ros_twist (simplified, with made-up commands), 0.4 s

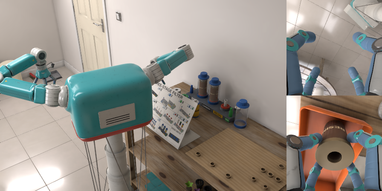R 425 -464 104, 0 0 -100, -96 27 0, 56, tips 0 -34 123, 36 0 123, 0 35 123, -34 0 123. L 355 294 346, 0 0 -100, -9 -100 0, 80, tips 0 46 123, 47 0 123, 0 -47 123, -46 0 123. Base. Camera -1408 338 1259, 80 -30 -52, -38 -92 -5

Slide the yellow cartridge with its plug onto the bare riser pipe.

right_twist: {linear: {x: 0.000, y: 0.000, z: 0.000}, angular: {x: 0.00, y: 0.00, z: 0.00}}
right_gripper: {position: 0.068}
right_thumb: {thumb_x: 0.000, thumb_y: -0.011, thumb_z: 0.000}
right_index: {index_x: 0.008, index_y: 0.000, index_z: 0.000}
right_middle: {middle_x: 0.000, middle_y: 0.011, middle_z: 0.000}
right_ring: {ring_x: -0.014, ring_y: 0.000, ring_z: 0.000}
left_twist: {linear: {x: 0.000, y: 0.000, z: 0.000}, angular: {x: 0.00, y: 0.00, z: 0.00}}
left_gripper: {position: 0.080}
left_thumb: {thumb_x: 0.000, thumb_y: 0.000, thumb_z: 0.000}
left_index: {index_x: 0.000, index_y: 0.000, index_z: 0.000}
left_middle: {middle_x: 0.000, middle_y: 0.000, middle_z: 0.000}
left_ring: {ring_x: 0.000, ring_y: 0.000, ring_z: 0.000}
cmd_vel: {linear: {x: 0.000, y: 0.000}, angular: {z: 0.000}}
